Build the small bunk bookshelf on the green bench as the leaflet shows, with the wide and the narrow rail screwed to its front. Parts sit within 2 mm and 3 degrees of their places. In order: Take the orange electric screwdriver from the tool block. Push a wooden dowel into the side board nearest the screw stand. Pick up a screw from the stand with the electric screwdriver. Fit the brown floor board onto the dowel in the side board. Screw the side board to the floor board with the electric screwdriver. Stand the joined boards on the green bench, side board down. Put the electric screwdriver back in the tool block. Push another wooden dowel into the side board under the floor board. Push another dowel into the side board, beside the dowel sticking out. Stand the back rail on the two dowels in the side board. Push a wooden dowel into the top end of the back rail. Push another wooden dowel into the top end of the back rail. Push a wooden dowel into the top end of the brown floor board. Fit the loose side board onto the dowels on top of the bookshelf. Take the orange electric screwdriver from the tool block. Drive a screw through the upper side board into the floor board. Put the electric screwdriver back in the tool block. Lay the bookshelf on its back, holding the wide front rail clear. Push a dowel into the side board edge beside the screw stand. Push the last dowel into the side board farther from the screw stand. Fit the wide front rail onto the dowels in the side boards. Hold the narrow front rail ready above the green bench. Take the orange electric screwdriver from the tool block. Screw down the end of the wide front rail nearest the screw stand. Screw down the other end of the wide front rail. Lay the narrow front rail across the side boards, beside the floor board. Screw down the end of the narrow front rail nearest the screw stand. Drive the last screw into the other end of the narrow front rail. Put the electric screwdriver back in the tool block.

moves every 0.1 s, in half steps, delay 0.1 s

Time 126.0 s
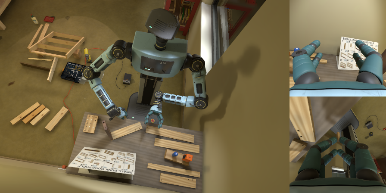C566 R487839354530593523441500580004t519491632i519511631m481505631r481493631e432762400 L536788323478495403404482523084t519550631i519450631m481450631r481550631e617763359

R601508418
R590508407t500504498i500493497m500494497r500505497
R579512403t500505498i500492497r500506497
R562526419i500491496m500493496r500507497
R540542445t500506498
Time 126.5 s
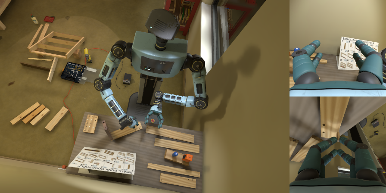C566 R507841335530592523441499580004t519491631i519511631m481505631r481493630e453766382 L536788323478495403404481523084t519550631i519450631m481450631r481550631e617763359

R519542473m500493497
hold
hold
Rt500504498i500493497m500495498r500505498
R498500501t500503499i500494498m500496499r500504499
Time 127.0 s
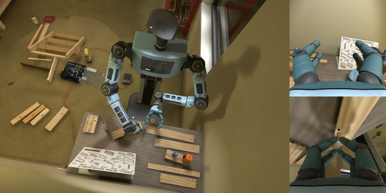C566 R511847329530593523441500581003t519492631i519511631m481505631r481493630e460766379 L536788323478495403404481523084t519550631i519450631m481450631r481550631e617763359

hold
Rm500496498
R501502502498500501500
R502512506
R503518507497500499500
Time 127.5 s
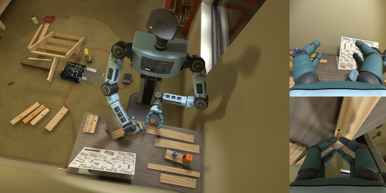C566 R511848329530593522441500581004t519491632i519511631m481505631r481493631e460766379 L536788323478495403404481523084t519550631i519450631m481450631r481550631e617763359

R503516507497500499500
hold
hold
hold
hold
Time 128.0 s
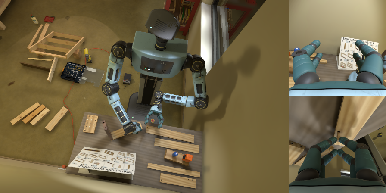C566 R511851330530593521441501581004t519491632i519511631m481506631r481493631e460767379 L536788323478495403404481523084t519550631i519450631m481450631r481550631e617763359

hold
hold
R499500503
hold
hold
R499498503
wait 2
R502502504
R504506505
R504510505
R503510503
R502506504
